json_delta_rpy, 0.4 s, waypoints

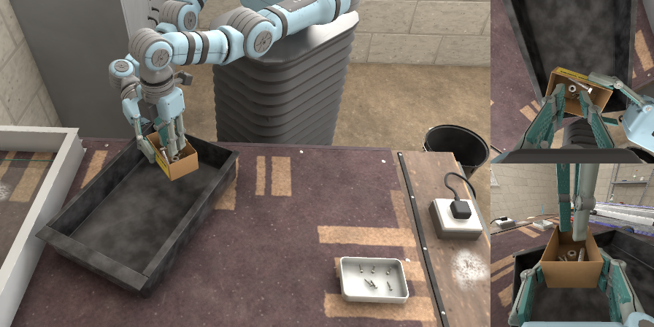R 553 154 934, 13 94 -31, 99 -13 1, 71. L 563 193 983, -2 0 -100, 19 -98 -1, 26. Camera 890 797 1625, -46 -51 -73, -74 67 0

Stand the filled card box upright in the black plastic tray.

{"right": {"position": {"x": -0.1, "y": -0.1, "z": 0.1}, "rotation": {"roll": -0.2, "pitch": 0.5, "yaw": -0.7}, "grip": 0.55}, "left": {"position": {"x": -0.8, "y": 7.6, "z": 9.3}, "rotation": {"roll": -1.5, "pitch": 0.7, "yaw": 24.0}, "grip": 0.65}}
